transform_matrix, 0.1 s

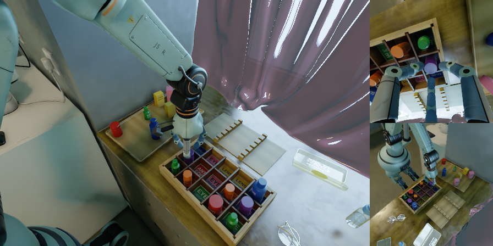R 416 -77 83, 0 -1 -100, 82 58 0, 36, tips 0 -26 147, 23 13 147, -23 13 147. Base. Camera 102 -340 573, 55 48 -68, 64 -77 -3
matrix: -0.579 0.815 -0.001 0.416 0.815 0.579 -0.006 -0.077 -0.005 -0.004 -1.000 0.083; gripper: 0.036; thumb: 0.000 -0.026 0.147; index: 0.023 0.013 0.147; middle: -0.023 0.013 0.147
base: 0.000 0.000 0.000

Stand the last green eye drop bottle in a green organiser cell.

matrix: -0.579 0.815 -0.001 0.422 0.815 0.579 -0.006 -0.056 -0.004 -0.004 -1.000 0.116; gripper: 0.028; thumb: 0.000 -0.021 0.147; index: 0.019 0.011 0.147; middle: -0.019 0.011 0.147
